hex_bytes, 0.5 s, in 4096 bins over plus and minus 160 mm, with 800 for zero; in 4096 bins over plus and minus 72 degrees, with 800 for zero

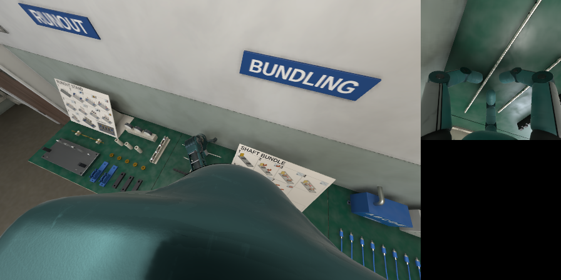R -61 843 373, 0 100 0, -34 0 -94, 33, tips 0 -25 137, 22 13 137, -21 12 136. Base. Camera 1639, 0 88 47, 100 0 0

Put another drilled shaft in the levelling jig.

809801862800800800D7180084F7FE7CC7D47FE83C7E17F7800800800
